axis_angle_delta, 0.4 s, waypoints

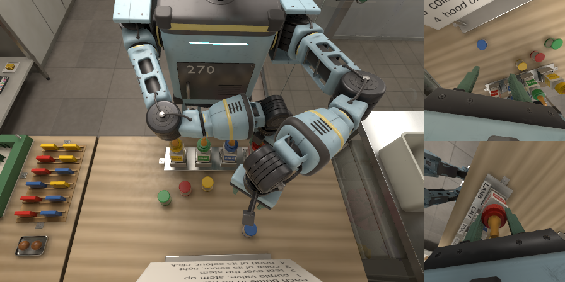R 301 159 143, 0 0 -100, 70 71 0, 47. L 520 79 256, 0 1 -100, -57 -82 -1, 64. Base. Camera 678 -50 863, -48 5 -88, 2 100 4

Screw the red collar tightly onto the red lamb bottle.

right position: 0.0 0.0 -0.1; rotation: 0.00 -0.02 -1.00 2.4; gripper: 3.9
left position: 0.0 0.0 0.0
base: 0.0 0.0 0.0
